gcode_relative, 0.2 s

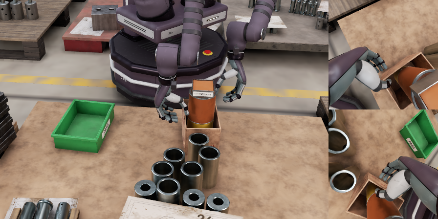R 532 -403 165, 35 51 -79, -54 -58 -61, 34, tips 15 18 140, 21 66 140, 4 67 140, -12 67 136, -27 70 121. L 536 -189 168, -21 -63 -75, -65 -49 58, 34, tips 15 -18 140, 21 -66 140, 4 -67 141, -12 -67 136, -28 -70 121. Camera 1351 -1186 969, -62 54 -57, 65 76 1

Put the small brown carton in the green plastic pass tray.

T1 G91 G1 X4.8 Y6.2 Z-17.7 A0.0 B0.0 C0.0 S33.9
T2 G91 G1 X-4.2 Y-4.5 Z-17.0 A0.0 B0.0 C0.0 S34.2
